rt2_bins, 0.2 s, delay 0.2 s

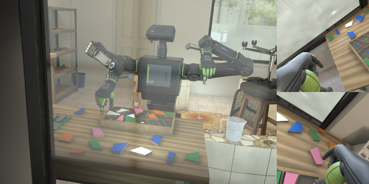R 591 -171 100, 0 0 -100, 97 -24 0, 39, tips 15 10 124, 15 84 126, 6 43 74, -10 40 66, -22 40 59. L 324 284 244, 0 1 -100, -98 -21 0, 39, tips 15 -10 124, 14 -84 125, 6 -44 74, -10 -40 66, -22 -39 59. Base. Camera 1759 273 559, -93 -23 -28, -25 97 5

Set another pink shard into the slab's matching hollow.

0 150 124 109 127 127 80 152 128 128 128 128 128 128 128 128 128 128 128 128 128 128 128 128 128 128 128 128 128 151 128 128 128 128 128 128 128 128 128 128 128 128 128 128 128 128 128 128
